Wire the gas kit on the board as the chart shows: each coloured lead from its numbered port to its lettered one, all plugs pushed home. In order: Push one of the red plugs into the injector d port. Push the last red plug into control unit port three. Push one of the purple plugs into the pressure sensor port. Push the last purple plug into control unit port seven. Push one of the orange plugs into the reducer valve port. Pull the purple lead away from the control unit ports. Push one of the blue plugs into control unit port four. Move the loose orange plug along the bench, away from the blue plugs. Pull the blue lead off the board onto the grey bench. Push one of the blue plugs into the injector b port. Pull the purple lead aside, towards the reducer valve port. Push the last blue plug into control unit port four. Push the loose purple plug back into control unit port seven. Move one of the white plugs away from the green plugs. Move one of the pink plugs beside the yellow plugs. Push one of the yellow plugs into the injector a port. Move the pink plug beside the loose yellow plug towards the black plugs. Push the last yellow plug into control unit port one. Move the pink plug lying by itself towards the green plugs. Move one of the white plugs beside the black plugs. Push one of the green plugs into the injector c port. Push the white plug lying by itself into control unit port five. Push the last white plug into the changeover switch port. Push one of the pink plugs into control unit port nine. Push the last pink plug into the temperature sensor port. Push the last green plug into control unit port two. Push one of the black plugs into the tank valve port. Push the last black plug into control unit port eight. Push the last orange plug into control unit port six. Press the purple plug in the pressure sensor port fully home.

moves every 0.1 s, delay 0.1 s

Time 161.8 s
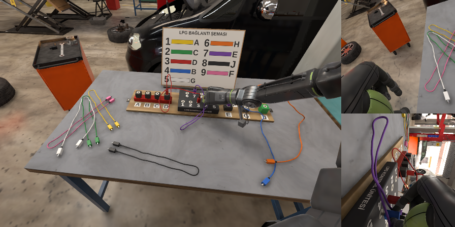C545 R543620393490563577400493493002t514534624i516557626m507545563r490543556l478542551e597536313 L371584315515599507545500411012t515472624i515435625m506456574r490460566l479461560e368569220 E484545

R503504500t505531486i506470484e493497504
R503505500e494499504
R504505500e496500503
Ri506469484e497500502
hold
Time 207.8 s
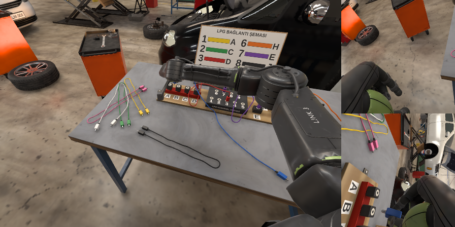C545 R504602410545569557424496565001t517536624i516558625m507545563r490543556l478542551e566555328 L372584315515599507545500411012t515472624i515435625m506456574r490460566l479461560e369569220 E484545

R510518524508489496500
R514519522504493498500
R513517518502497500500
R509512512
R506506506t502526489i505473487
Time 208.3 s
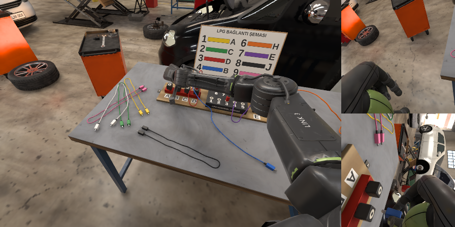C545 R508611422540561569415495553001t517536624i516558625m507545563r490543556l478542551e564561328 L372584315515599507545500411012t515472624i515435625m506456574r490460566l479461560e368569220 E484545

R503501502t501518494i504481493m500500499
Rt500513496i502486495
hold
Rt501514495i499485494
Rt502514495
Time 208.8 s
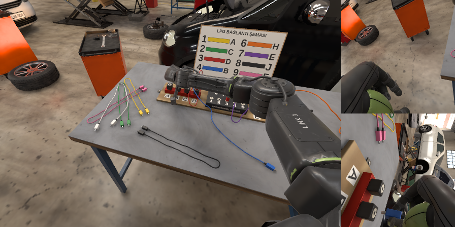C545 R509612424539561569415494553002t515534625i516558625m507545562r490543556l478542551e564563328 L372584314515599507545500411012t515472624i515435625m506456574r490460566l479461560e368569220 E484545

R502499499
hold
R502499499
hold
hold
R503504499502500498500
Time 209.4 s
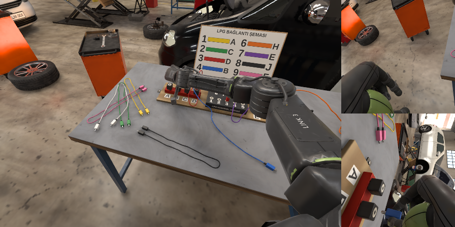C545 R509612424539561569415494553002t516534624i516558625m507545562r490543556l478542551e564563328 L372584315515599507545500411012t515472624i515435625m506456574r490460566l479461560e368569220 E484545

R505508500504500496500
R503508500
R502504500
R501503499501500500500
R501503498
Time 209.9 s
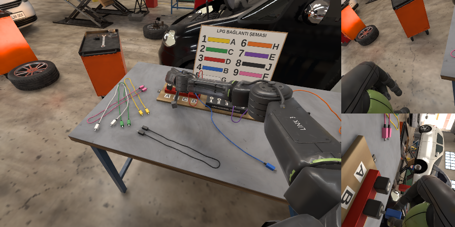C545 R510615424541557571415496553002t516534624i516558625m507545562r490543556l478542551e564565327 L372584315515599507545500411012t515472624i515435625m506456574r490460566l479461560e368569220 E484545

hold
R502501499t502516495i503484494m500500501
R502501500t502519493i503481492
Rt503522492i504478491
Rt503525490i505476489
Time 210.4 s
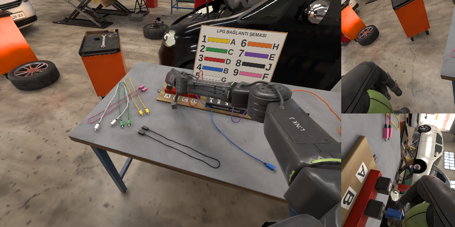C545 R510616424541556572415495553002t516535624i516558625m507545563r490543556l478542551e564566327 L372584315515599507545500411012t515472624i515435625m506456574r490460566l479461560e368569220 E484545

Rt504529487i506472486
R502502499t504530487i506470485
R502504499
R503505499
R503505499
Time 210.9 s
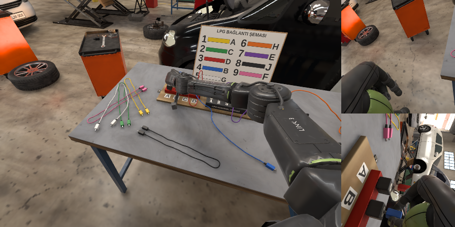C545 R510616424541556572415495553001t515536624i516558625m507545563r490543556l478542551e563566327 L372584315515599507545500411012t515472624i515435625m506456574r490460566l479461560e368569220 E484545

hold
R503504500
hold
hold
R503505499
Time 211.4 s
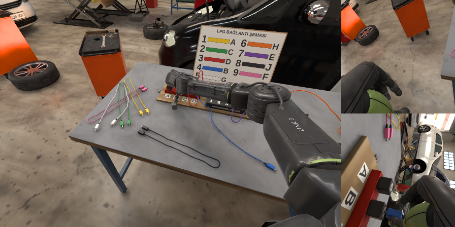C545 R510617424541556572415495553001t515536624i516558625m507545563r490543556l478542551e563567327 L372584315515599507545500411012t515472624i515435625m506456574r490460566l479461560e369569220 E484545

R503506499
R503507499
R504507499
R504507499
hold
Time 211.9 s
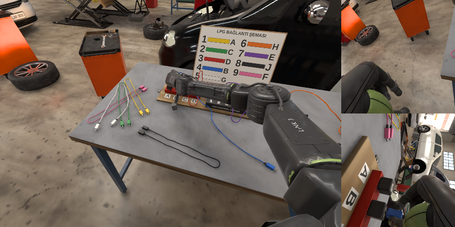C545 R510617424541556572415495553001t515536624i516558625m507545563r490543556l478542551e563567328 L372584315515599508545500411012t515472624i515435625m506456574r490460566l479461560e369569221 E484545

hold
R504508499t506528487i506470485
R504510499
R504511499
R504510499
hold
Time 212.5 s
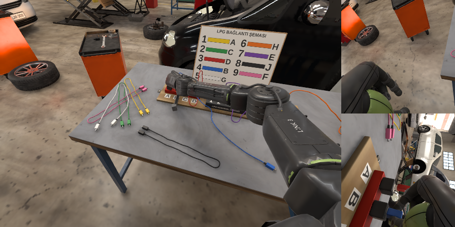C545 R510618424541556572415495553001t515536624i516558626m507545563r490543556l478542551e563568327 L372584315515599508545500411012t515472624i515435625m506456574r490460566l479461560e369569221 E484545

R504509499
hold
hold
R503505500
R501501501
R501499501
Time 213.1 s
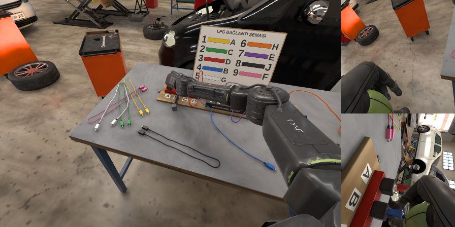C545 R510618424541556572415495553001t515536624i516558625m507545563r490543556l478542551e563568328 L372584315515599508545500411012t515472624i515435625m506456574r490460566l479461560e369569221 E484545

R501499500
R502499500
hold
hold
R501499499t503515495i503484494
Rt499500500i500499500e498497501
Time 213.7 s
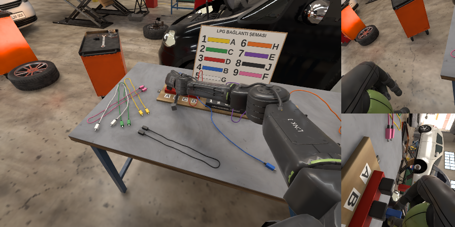C545 R510618424541556572415495553001t516535624i516558625m507545563r490543556l478542551e563567327 L372584315515599507545500411012t515472624i515435625m506456574r490460566l479461560e368569220 E484545

R500500499t500498500i500502500
Rt500496500i499504500
Rt500494499i499507499m500500502r500499502l500499501
Rm500498506r500496503l501498505
Rt499497500m500499504r500499505l500499503
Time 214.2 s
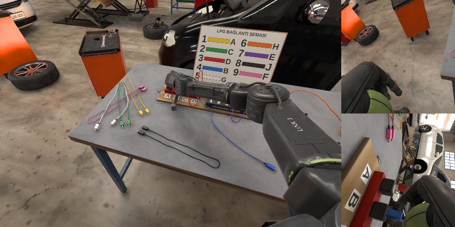C545 R509618424542556571415495553008t516531624i515562625m507545563r490543556l478542551e563567327 L372584315515599507545500411012t515472624i515435625m506456574r490460566l479461560e368569220 E484545

R501497498i500501500m499499507r500499503l501499506
R499494495r500501505l501499504
R497489490m499500505r500499505
R492481483m500500502r500499505l500500502
R490476477m500500502r500500502l500500501
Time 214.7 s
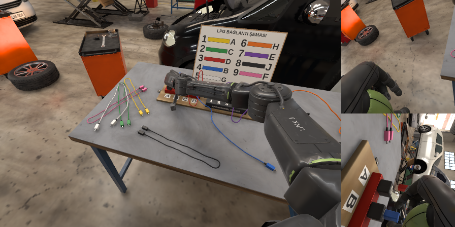C545 R508616422541556572415495553012t515528624i515566625m506543572r490541563l479539558e564566327 L372584314515599507545500411012t515472624i515435625m506456574r490460566l479461560e368569220 E484545

R496475475497502502500m500500502r500500501
R504478476494505504500
R515482479491509506500
R524485481488511507500e517484497
R528487482487512509500
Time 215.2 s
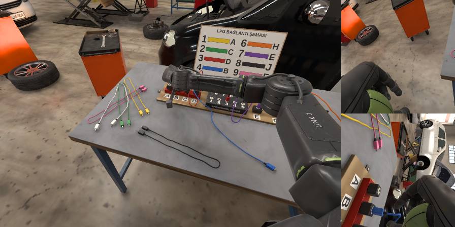C545 R508605409543564564419495559012t515528624i515566625m506543574r490540566l479539559e572559326 L372584315515599507545500411012t515472624i515435625m506456574r490460566l479461560e368569220 E484545

R528487482487512510500
R528487482488512510500
R529487482489512511500
R529487481489512511500
R529487482490512511500
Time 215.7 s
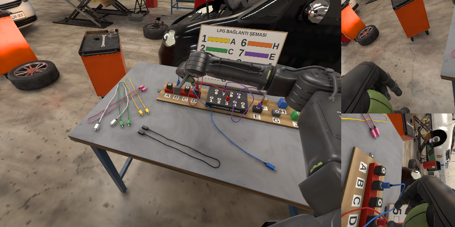C545 R523598399540583538435497576012t515528624i515566625m506543574r490540566l479539559e584553322 L371583315515599507545500411012t515472624i515435625m506456574r490460566l479461560e368569220 E484545

R529488482491512512500
R530488481491512513500
R530487481491511513500e524494483
R529487481492511513500e525494481
R529488481493511513500
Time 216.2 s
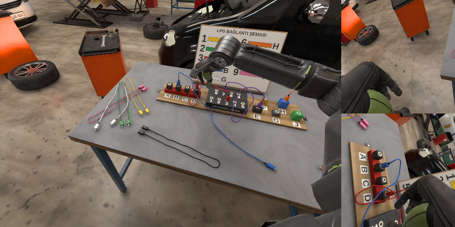C545 R538593388526595515454498589012t515528624i515566625m506543574r490540566l479539559e598551314 L371584315515599507545500411012t515472624i515435625m506456574r490460566l479461560e368569220 E484545

R530490481493511513500
R530489481494512514500
R529488481495512514500
R529489481496511514500
R527490482496511514500
